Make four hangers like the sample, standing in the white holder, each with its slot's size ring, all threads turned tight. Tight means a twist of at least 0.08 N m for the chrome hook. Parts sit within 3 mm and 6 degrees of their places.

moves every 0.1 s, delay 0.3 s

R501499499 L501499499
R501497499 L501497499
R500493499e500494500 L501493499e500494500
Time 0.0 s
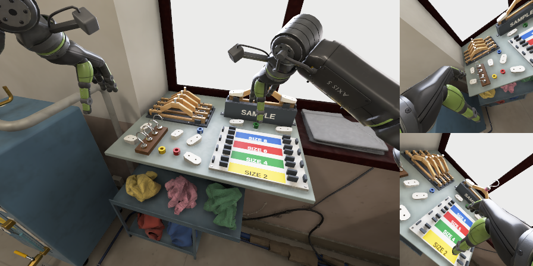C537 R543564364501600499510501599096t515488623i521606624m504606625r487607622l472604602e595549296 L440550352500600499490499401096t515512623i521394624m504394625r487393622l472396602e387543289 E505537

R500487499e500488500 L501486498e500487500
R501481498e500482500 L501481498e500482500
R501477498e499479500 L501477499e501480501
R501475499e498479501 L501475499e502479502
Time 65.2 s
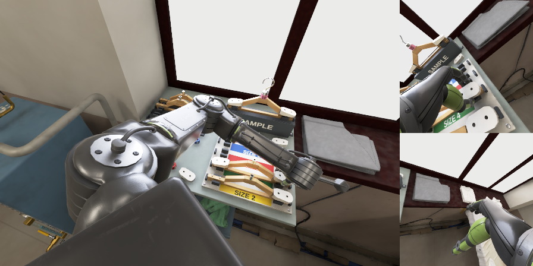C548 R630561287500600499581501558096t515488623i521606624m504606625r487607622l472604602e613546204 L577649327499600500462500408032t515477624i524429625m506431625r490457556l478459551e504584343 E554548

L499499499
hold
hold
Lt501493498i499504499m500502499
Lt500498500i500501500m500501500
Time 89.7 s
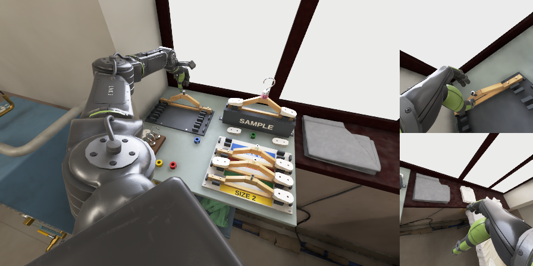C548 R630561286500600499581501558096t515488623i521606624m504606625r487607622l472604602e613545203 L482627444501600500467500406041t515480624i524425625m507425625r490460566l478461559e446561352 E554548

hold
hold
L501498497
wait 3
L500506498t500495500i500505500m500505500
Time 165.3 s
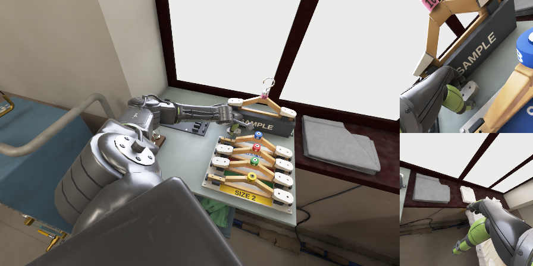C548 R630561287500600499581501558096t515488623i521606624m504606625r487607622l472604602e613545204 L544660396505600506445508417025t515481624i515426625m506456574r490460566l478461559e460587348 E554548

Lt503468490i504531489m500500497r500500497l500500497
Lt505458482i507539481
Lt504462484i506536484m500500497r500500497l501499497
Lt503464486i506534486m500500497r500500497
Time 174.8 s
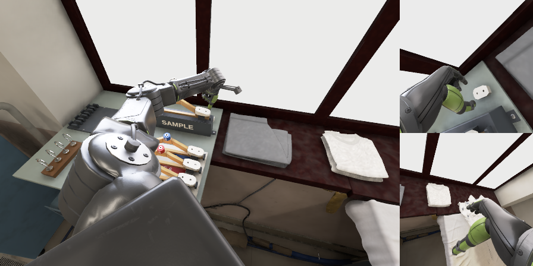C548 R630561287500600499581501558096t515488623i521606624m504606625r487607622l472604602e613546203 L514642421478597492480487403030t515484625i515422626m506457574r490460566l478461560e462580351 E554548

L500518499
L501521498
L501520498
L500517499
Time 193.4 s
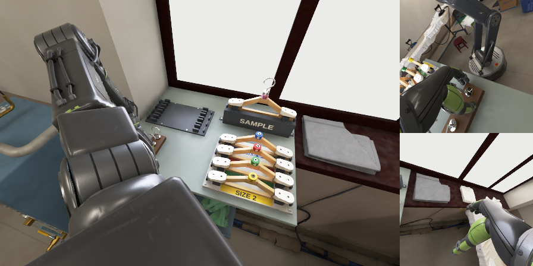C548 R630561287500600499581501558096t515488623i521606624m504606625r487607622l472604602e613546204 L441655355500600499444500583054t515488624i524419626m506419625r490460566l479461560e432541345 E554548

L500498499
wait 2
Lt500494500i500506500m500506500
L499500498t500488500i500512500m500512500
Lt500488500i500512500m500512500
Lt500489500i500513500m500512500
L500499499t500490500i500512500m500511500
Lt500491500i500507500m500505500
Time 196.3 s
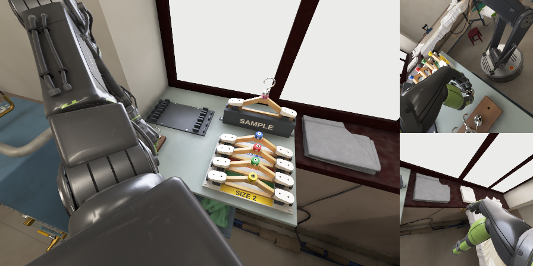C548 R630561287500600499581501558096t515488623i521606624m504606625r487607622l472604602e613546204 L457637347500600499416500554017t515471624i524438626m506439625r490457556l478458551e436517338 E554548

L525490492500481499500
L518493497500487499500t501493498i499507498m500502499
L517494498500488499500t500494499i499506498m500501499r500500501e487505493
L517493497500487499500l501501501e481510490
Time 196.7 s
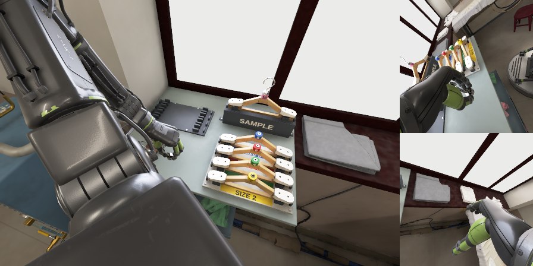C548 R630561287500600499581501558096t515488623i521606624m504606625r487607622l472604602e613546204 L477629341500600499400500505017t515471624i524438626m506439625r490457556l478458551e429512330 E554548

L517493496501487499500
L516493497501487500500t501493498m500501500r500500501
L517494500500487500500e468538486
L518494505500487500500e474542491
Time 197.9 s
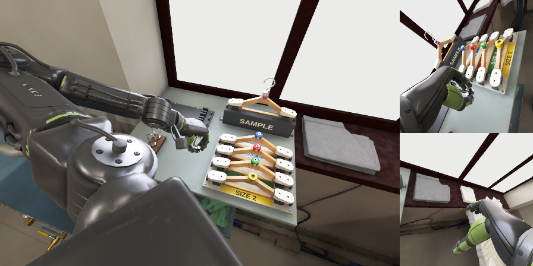C548 R630561287500600499581501558096t515488623i521606624m504606625r487607622l472604602e614546204 L503623345501600500417500444018t515471624i524438626m506439625r490457557l479459552e414547331 E554548

L544490497501460500500t501491498
L542492506501459501500
L546494516501458501500e587513515
L549497524501458500500e583505504
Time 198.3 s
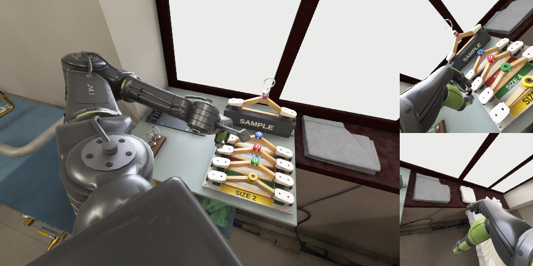C548 R630561287500600499581501558096t515488623i521606624m504606625r487607622l472604602e613546204 L524618346501600501461501408018t516471624i524438626m506439625r490457556l478458551e448559352 E554548

L547501528500460501500e574494497
L543504529500463501500e566484492
L535506527501470500500e554483489
L527510523501476499500e544493487
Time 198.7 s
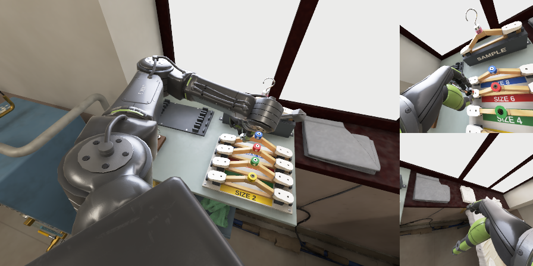C548 R630561287500600499581501558096t515488623i521606624m504606625r487607622l472604602e613545204 L545617355499600502523502403018t515471624i524438626m506439625r490457556l478458551e483561355 E554548

L517512516501484499500
L507512508501492500500
L501509503
hold
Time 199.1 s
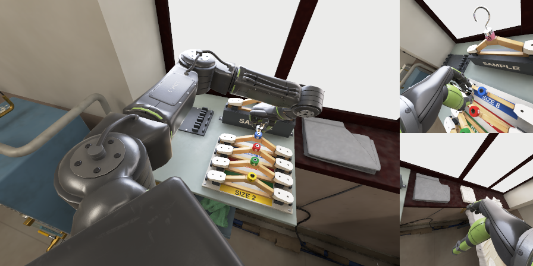C548 R629561287500600499581501558096t515488623i521606624m504606625r487607622l472604602e612545204 L559621366498600501561502421018t515471624i524438626m506439625r490457556l478458551e502558350 E554548

hold
hold
L499499499500501499500t500491498m501502500r500499499
L499500499500504497500
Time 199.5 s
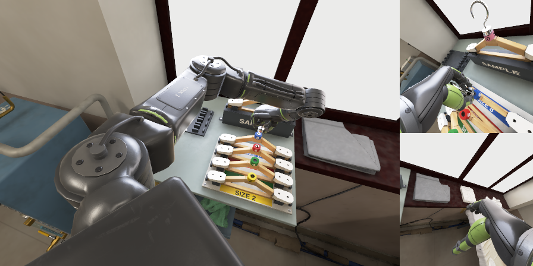C548 R630561287500600499581501558096t515488623i521606624m504606625r487607622l472604602e613546203 L560624367497600501565503424018t515471624i524438626m506439625r490457556l478458551e504559349 E554548

L498501499500507497500
L498501500500505498500
L499502500
L499503499
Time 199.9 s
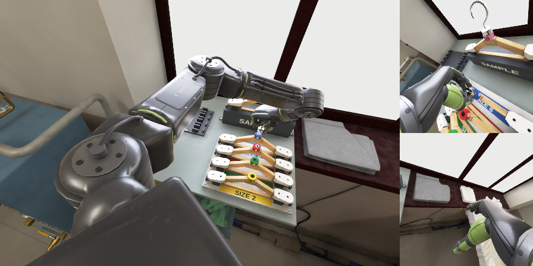C548 R630561287500600499581501558096t515488623i521606624m504606625r487607622l472604602e613546204 L560625367500600501561501421018t515471624i524438626m506438625r490457556l478458551e501559351 E554548

L499504499
L500504499
L500504499
L499504499
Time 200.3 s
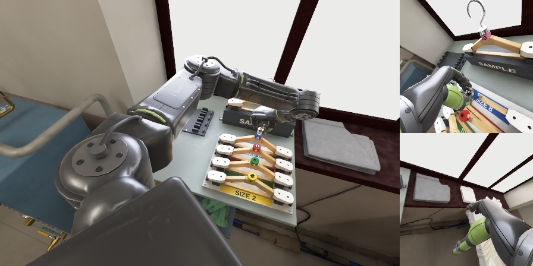C548 R630561287500600499581501558096t515488623i521606624m504606625r487607622l472604602e613546204 L560627368501600501559500419018t515471624i524438626m507438626r490457556l478458551e500560351 E554548

hold
hold
L500499499500518500500
L500499499500536500500t502484496i499510497m499506498r500501501l500501501e476492509
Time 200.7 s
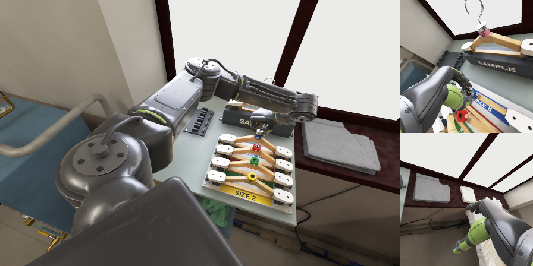C548 R630561287500600499581501558096t515488623i521606624m504606625r487607622l472604602e613546204 L560629368501600501559501419018t515471624i523439626m507438625r490457556l478458551e501561351 E554548

L499499500500548500500t503475491i498514494m499510495
L499499500500554500500t504472490i497516494m499512495e456489511
L499499499500556500500i497517494m500512495l501499500
L499499499500556500500t503471489m500512495r500499499
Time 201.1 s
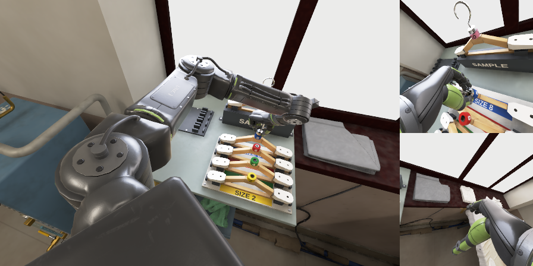C548 R630561287500600499581501558096t515488623i521606624m504606625r487607622l472604602e613546204 L560629368501600501527500404017t515471624i524439626m506439625r490457556l478459551e491559354 E554548

L499499499500552500500t503472489e461493502
L500500499500547500500t503474490i497516494m500511495
L500500499499541500500t502476492i497515495m500510496e483491500
L500499499499532499500t502478492i497514495m499509496
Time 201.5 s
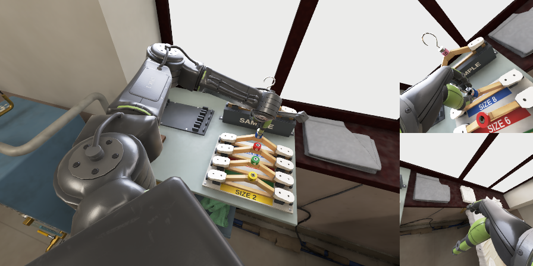C548 R630560287500600499581501558096t515488623i521606624m504606625r487607622l472604602e613545204 L561628368502600499446500416016t515470624i524439626m506439625r490457556l478458551e472554357 E554548

L500500500500527499500t502479493i497513495
L500500499500526500500t502481494i497512496m499508497
L499499499500525500500t502482494m500507497
L499499500500525500500
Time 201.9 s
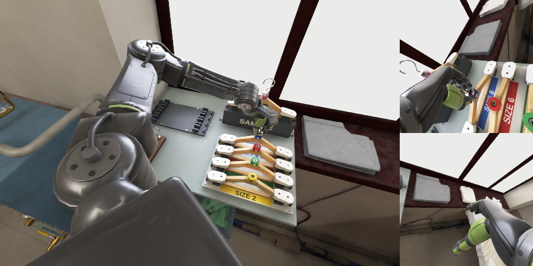C548 R630561287500600499581501558096t515488623i521606624m504606625r487607622l472604602e613546204 L561629368502600498409500459016t515470624i524439626m506439625r490457556l479458551e466553356 E554548

L500499500500526500500e505516500
L500499498500527500500t502480494i498513495m500508497e505523499
L500499497500528500500t502478493i498514495e511527499
L500499499500535500500t502477492m500509496e521527498
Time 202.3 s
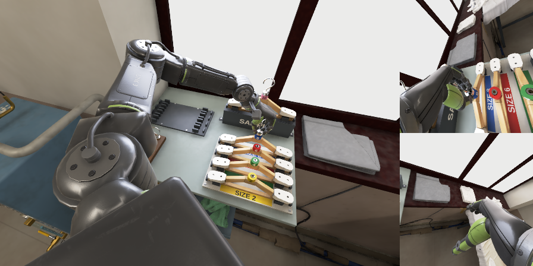C548 R630561287500600499581501558096t515488623i521606624m504606625r487607622l472604602e613546204 L561629368501600497400501496017t515471624i524439626m506439625r490457556l479458551e467555357 E554548

L500499498501544500500
L500500498501550500500t502478493
L500500498500554500500
L500500498500552501500
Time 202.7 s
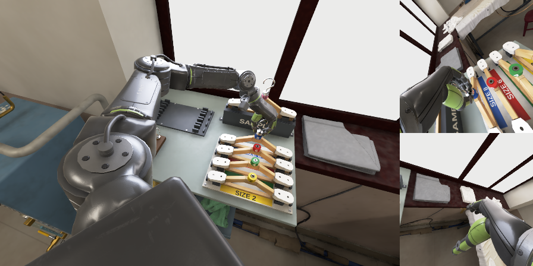C548 R630561287500600499581501558096t515488623i521606624m504606625r487607622l472604602e613546204 L561629368500600497410501544016t515471624i524439626m506440625r490457556l479458551e475565355 E554548

L500500498501544501500m500508497
L499499498501531500500
L499499498501514500500
L498499499501504501500
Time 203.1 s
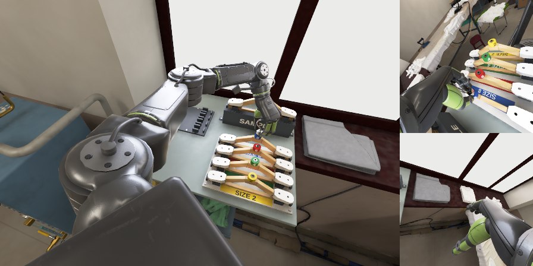C548 R630561287500600499581501558096t515488623i521606624m504606625r487607622l472604602e613546204 L561629368499600497465502594016t515471624i524439626m506440625r490457556l479458551e501568350 E554548

Lt502479493i497513495m500507497
hold
L499499499
hold
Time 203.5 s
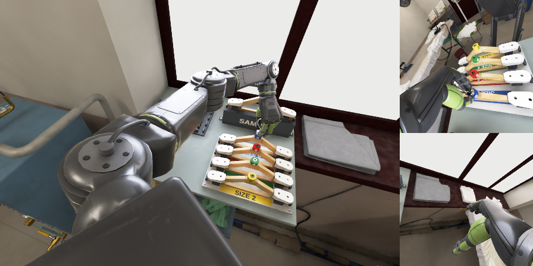C548 R630561287500600499581501558096t515488623i521606624m504606625r487607622l472604602e613545204 L561629367499600497485503599016t515471624i524439626m506440625r490457556l479458551e506567347 E554548

hold
Lt501489497i499507498m500504498
L500499498t501500500i500501500m500501500
Lt500502500i500498500m500498500
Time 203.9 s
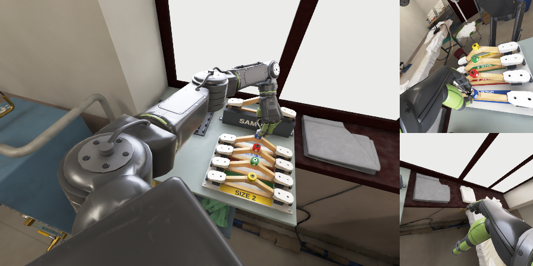C548 R630561287500600499581501558096t515488623i521606624m504606625r487607622l472604602e613545204 L561629368498600498484502599017t515471624i524439626m506439625r490457556l479458551e506567347 E554548

L499498498t500504500i500496500m500496500
L499496498t500509500i500488500m500488500r500501502l500501501
L499494498t500510500i500486499m500487500r500502506l500502505
L499492499501498499500t500505500i500491499m500491500r500501504l500501503
L500491500502493498500i500497500m500497500r500503504l501502503e486493507
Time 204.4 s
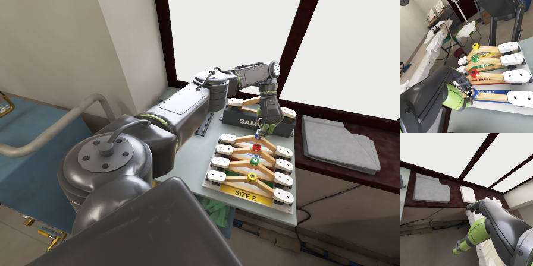C548 R630561287500600499581501558096t515488623i521606624m504606625r487607622l472604602e613545204 L561629368498600498484502599024t515475624i524436626m506436625r490457556l479458551e507567347 E554548

L500491500502483498500t500499500i500501500r500502504l501502503
L499493500501471499500
L498496501500458500500
L497497501500449500500r500500502l500500501e442497511
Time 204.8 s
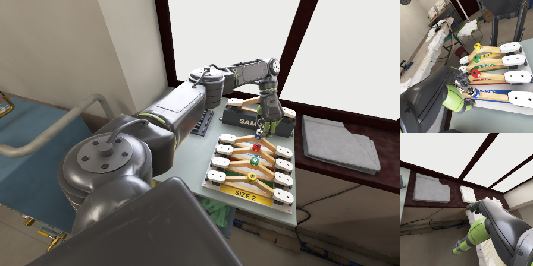C548 R630561287500600499581501558096t515488623i521606624m504606625r487607622l472604602e612545203 L562626368500600500477500597042t515482624i524425625m506425625r490460562l479461556e499565351 E554548

L497498499500449499500r500499501l500500501
L498498499500452498500e458489504
L499498498500458499500l500499501
L499498498500464499500
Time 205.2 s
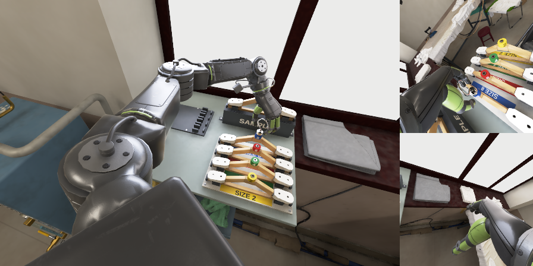C548 R630561287500600499581501558096t515488623i521606624m504606625r487607622l472604602e613545203 L561624369499600500422499563041t515481624i524426625m506425625r490460565l479462558e475563356 E554548

L499499498500468499500
L498499498500469500500e492489500
L498498498500469500500
L499498498500469500500e500494500
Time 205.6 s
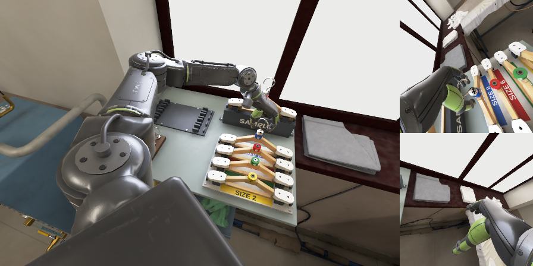C548 R630561287500600499581501558096t515488623i521606624m504606625r487607622l472604602e613545204 L561624369500600500400500508041t515481624i524426625m506425625r490459566l479461559e465558356 E554548

L499499498500469500500
L499499498500467500500
L499499498500462500500e516501502
L500498497500457499500
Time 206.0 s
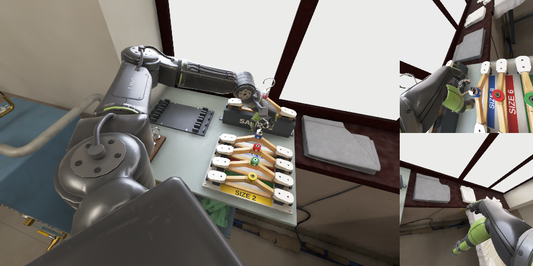C548 R630561287500600499581501558096t515488623i521606624m504606625r487607622l472604602e613546203 L560625368499600499407499462041t515481624i524426625m506425625r490459566l479461559e464557356 E554548

L500498497501452500500
L500497497500447500500
L500499497500444500500e550506495
L501500496500444501500
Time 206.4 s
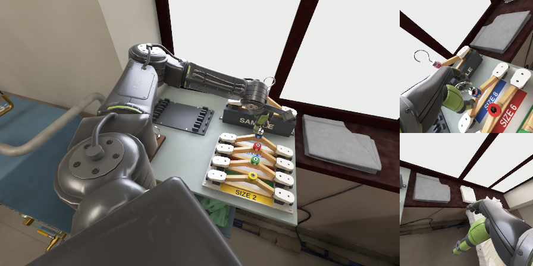C548 R630559287500600499581501558096t515488623i521606624m504606625r487607622l472604602e613544204 L559623368500600499445499417041t515481624i524426625m506425625r490459566l479461559e473556357 E554548

L502501497500451501500
L501505497500459501500e537509489
L500507498500473500500
L500508500500489500500
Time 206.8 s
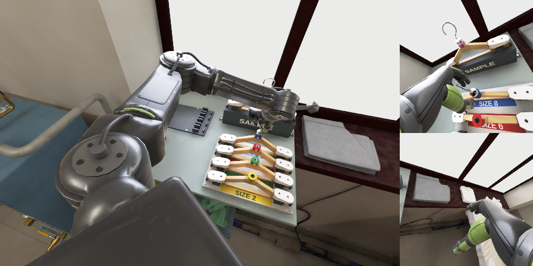C548 R630561287500600499581501558096t515488623i521606624m504606625r487607622l472604602e613546204 L560625367500600499523499403041t515481624i524426625m506425625r490459566l479461559e492561353 E554548

L499507500
hold
hold
hold
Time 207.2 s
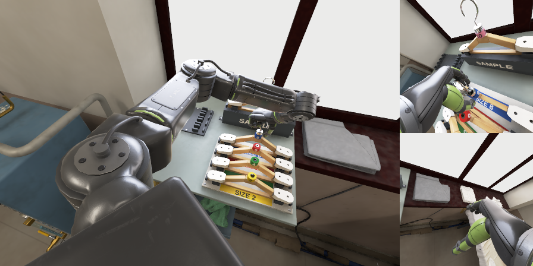C548 R630561287500600499581501558096t515488623i521606624m504606625r487607622l472604602e613545204 L560628367500600500553500415041t515481624i524426625m506425625r490459566l479461559e499563351 E554548

L500500499t500491500i500508500m500508500
L500501499t500488500i500512500m500512500
Lt500488500i500512500m500512500
L500499499500503500500t500496499i499502500m500503499
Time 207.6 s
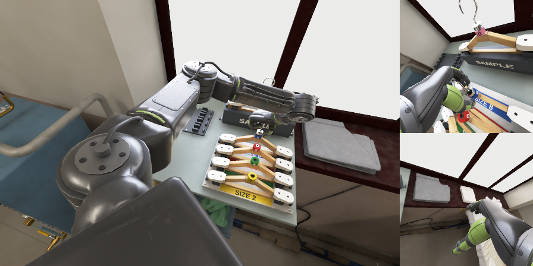C548 R630561287500600499581501558096t515488623i521606624m504606625r487607622l472604602e613545204 L560629367500600499553499415037t515479625i524428625m506427625r490459566l479461559e499563351 E554548

L500499499500517500500t501482494i498508497m500507496r500500498l500500498
L499500500500533500500t503468486i497516494m499514493r500500497
L499499500500546500500t505461480i497522491m499518491l501500497e466492510
L499499500500553500500t504466484i497520492m499515493r500500497
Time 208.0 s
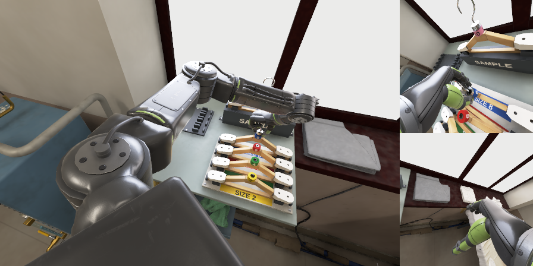C548 R630561287500600499581501558096t515488623i521606624m504606625r487607622l472604602e612545204 L560629367500600499543499410019t516469624i523435625m506437625r490459565l478461559e497563352 E554548

L499499500500555500500t504464481i497522491m499517492r500500497l501499498e456491507
L499499499500555500500l501499498
L500499499500551500500t504466482m500515492r500500497l500500498
L500499499499547499500t503467484i498521492m500514493l500500498e474490501
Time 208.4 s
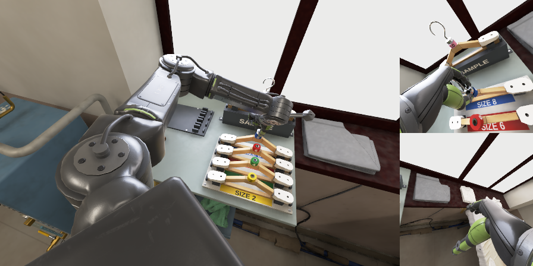C548 R630561287500600499581501558096t515488623i521606624m504606625r487607622l472604602e613546204 L561630368499600499470499405015t516467623i523435625m505439624r490459561l479460556e480560356 E554548

L500499499499542499500t503469485i498520492m500513494r500499497l500500498
L500499498500534500500t503469486i497519493l500499498
L501499499500529500500t503470486i496518493m501511495r499499498
L501499499500527500500t503474489i497516494m501509496r499499499l500499499
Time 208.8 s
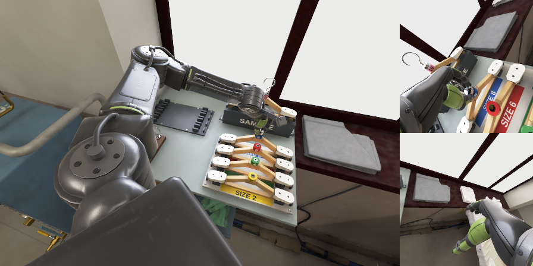C548 R630560287500600499581501558096t515488623i521606624m504606625r487607622l472604602e613545204 L561628368500600499414499449015t515467623i525436625m505439624r491459558l479460553e467554356 E554548

L501499499500528500500t503473488r499499499l500499499
L501499499500528500500t503472488i497517494m500510496r500499499
L501499498500528500500r500499499
L501498497500529500500e511520499
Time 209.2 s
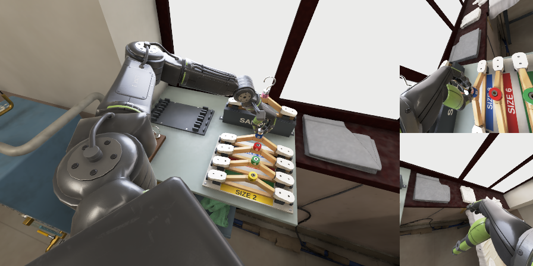C548 R630559287500600499581501558096t515488623i521606624m504606625r487607622l472604602e613545204 L561628368499600499401499489015t515468623i524436625m506439624r490458556l478459551e466554356 E554548

L501498497501533500500e515529497
L501499498501541500500e527531495
L500500498500547500500t502474489i498516494m500509496
L501499497500553500500t502472488i498517494
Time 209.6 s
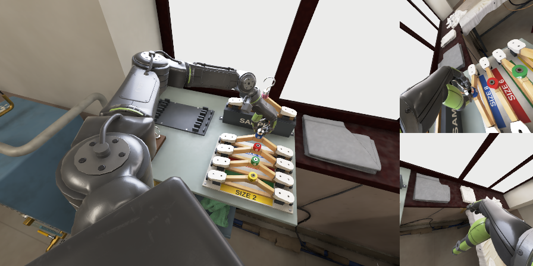C548 R630561287500600499581500558096t515488623i521606624m504606625r487607622l472604602e613545204 L561629368500600500406500533015t515468623i524436625m506439624r490457556l478458551e470564356 E554548

L501499497500553500500
L500499497500546501500t502471488m500510496
L499499497501535501500
L499498497501519501500e531493489
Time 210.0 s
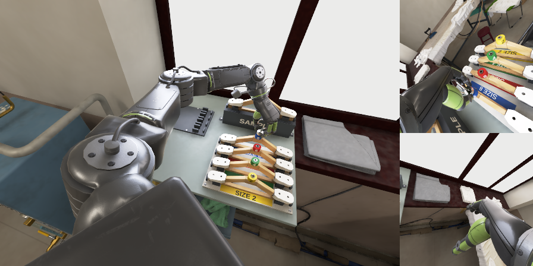C548 R630561287500600499581501558096t515488623i521606624m504606625r487607622l472604602e613546203 L562630368501600499454501589015t515468623i525436625m506439624r490457556l478458551e492570352 E554548

hold
Lt502473489m500509496
Lt501477491i496515495m500507497
Lt501483494i497512496m500505498
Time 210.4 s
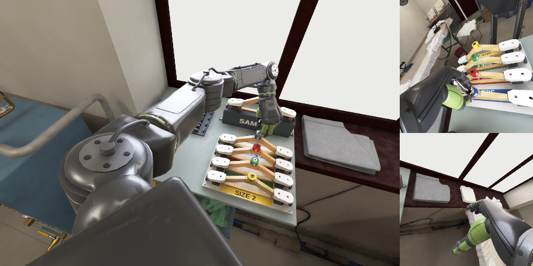C548 R630561287500600499581501558096t515488623i521606624m504606625r487607622l472604602e613545204 L561630368501600499484501599015t515468623i525436625m506439624r490457556l478458551e504568348 E554548

Li497512496
L499499498t501482494
L498499498t502480493i497513495
Lt502479492i497514495m500507497
Lt502478492
Lt502476491i498515495m500508497
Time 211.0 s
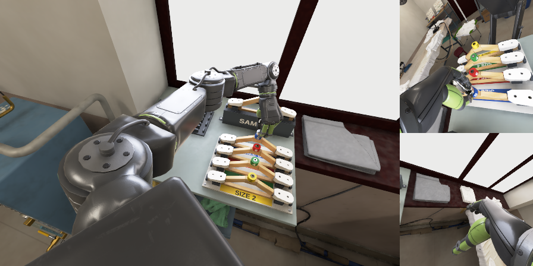C548 R630561287500600499581501558096t515488623i521606624m504606625r487607622l472604602e613545204 L561630368500600499484501599016t515468624i524436625m506439624r490457556l478458551e504568348 E554548

Lt502478492i498514495m500507497
Lt501490497i499506498m500503499
Lt500501500i499499500m500499500
L499498498t500503500i499497500m500498500
Lt500504500i500496500m500496500
L499497498t500511500i500490500m500489500r500502502l500501501
L499495498i500492500m500488500r500502506l501502505
L499491498500498500500t500507501i500496500m500493501r500500505l500501504
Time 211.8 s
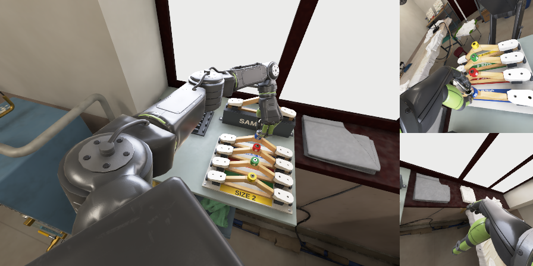C548 R630561287500600499581501558096t515488623i521606624m504606625r487607622l472604602e613545204 L561630368500600499484501599021t515471624i523433625m506437624r490457556l478458551e504568348 E554548

L500488499500496500500r500500503l500501502
L500489500500486500500r500500502l501502503
L500492500500474500500r500500502
L498495501500461500500r500500502
